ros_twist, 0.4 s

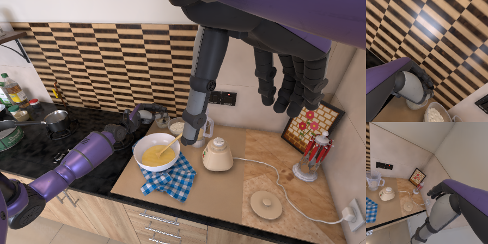R 554 99 598, 0 0 -100, 100 0 0, 168, tips 26 -19 216, 37 182 218, 7 183 219, -22 184 213, -49 181 180. L 683 833 104, 95 -17 -27, -18 -98 0, 7, tips 27 -62 218, 42 -96 219, 12 -95 219, -18 -75 98, -39 -73 89. Camera 330 -118 823, 36 70 -63, 87 -49 -5

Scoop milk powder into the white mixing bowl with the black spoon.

right_twist: {linear: {x: 0.000, y: 0.000, z: 0.000}, angular: {x: 0.00, y: 0.00, z: 0.00}}
right_gripper: {position: 0.168}
right_thumb: {thumb_x: 0.000, thumb_y: 0.000, thumb_z: 0.000}
right_index: {index_x: 0.000, index_y: 0.000, index_z: 0.000}
right_middle: {middle_x: 0.000, middle_y: 0.000, middle_z: 0.000}
right_ring: {ring_x: 0.000, ring_y: 0.000, ring_z: 0.000}
right_little: {little_x: 0.000, little_y: 0.000, little_z: 0.000}
left_twist: {linear: {x: -0.041, y: 0.008, z: 0.002}, angular: {x: 0.00, y: 0.00, z: 0.00}}
left_gripper: {position: 0.000}
left_thumb: {thumb_x: 0.000, thumb_y: 0.000, thumb_z: 0.000}
left_index: {index_x: 0.000, index_y: 0.000, index_z: 0.000}
left_middle: {middle_x: 0.000, middle_y: 0.000, middle_z: 0.000}
left_ring: {ring_x: 0.000, ring_y: 0.000, ring_z: 0.000}
left_little: {little_x: 0.000, little_y: 0.000, little_z: 0.000}
